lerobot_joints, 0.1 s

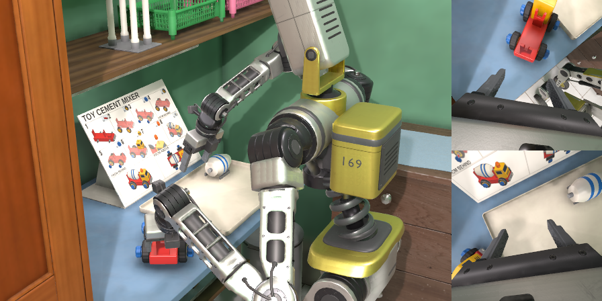R joints 100 34 -114 109 -114 69 94, 487 -140 128, 40 -8 -91, -20 -98 0, 82. L joints -23 30 29 141 -112 94 -35, 295 265 119, 38 -45 -81, -77 -64 0, 86. Torso joints 390. Base. Camera -505 1361 913, 47 -79 -38, -86 -50 -1
{"right_j1.pos": 99.7, "right_j2.pos": 34.4, "right_j3.pos": -114.4, "right_j4.pos": 109.0, "right_j5.pos": -114.3, "right_j6.pos": 69.1, "right_j7.pos": 93.7, "right_grip.pos": 74, "left_j1.pos": -23.1, "left_j2.pos": 30.3, "left_j3.pos": 29.0, "left_j4.pos": 140.5, "left_j5.pos": -112.1, "left_j6.pos": 93.8, "left_j7.pos": -34.5, "left_grip.pos": 78, "t1.pos": 389.9, "forward.pos": 0.0, "left.pos": 0.0, "turn_left.pos": 0.0}

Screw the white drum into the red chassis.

{"right_j1.pos": 99.1, "right_j2.pos": 35.8, "right_j3.pos": -114.6, "right_j4.pos": 107.1, "right_j5.pos": -113.9, "right_j6.pos": 71.6, "right_j7.pos": 99.2, "right_grip.pos": 74, "left_j1.pos": -23.3, "left_j2.pos": 30.1, "left_j3.pos": 28.9, "left_j4.pos": 140.3, "left_j5.pos": -112.3, "left_j6.pos": 93.5, "left_j7.pos": -34.8, "left_grip.pos": 78, "t1.pos": 391.5, "forward.pos": 0.0, "left.pos": 0.0, "turn_left.pos": 0.0}
